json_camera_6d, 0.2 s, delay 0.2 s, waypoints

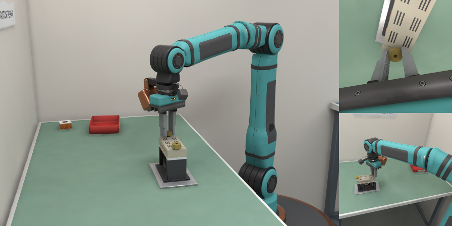R -6 57 1256, 0 97 25, -71 18 -68, 25. Camera 1359, 0 -97 -26
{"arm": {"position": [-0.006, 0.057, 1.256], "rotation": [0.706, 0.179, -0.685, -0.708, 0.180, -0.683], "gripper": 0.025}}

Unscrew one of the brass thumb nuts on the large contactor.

{"arm": {"position": [-0.005, 0.057, 1.256], "rotation": [0.972, -0.063, 0.228, 0.237, 0.247, -0.940], "gripper": 0.000}}
